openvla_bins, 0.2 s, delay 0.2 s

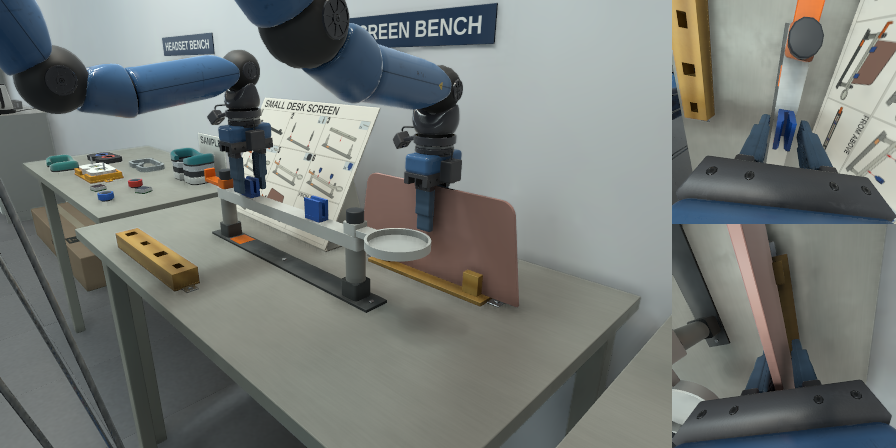R 167 -5 839, 2 94 33, 75 -24 62, 24. L -177 -81 981, 2 94 33, 75 -24 62, 39. Base. Camera 387, -2 -94 -33

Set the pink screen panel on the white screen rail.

128 127 128 128 128 128 1 128 126 127 128 128 128 106 128 128 128
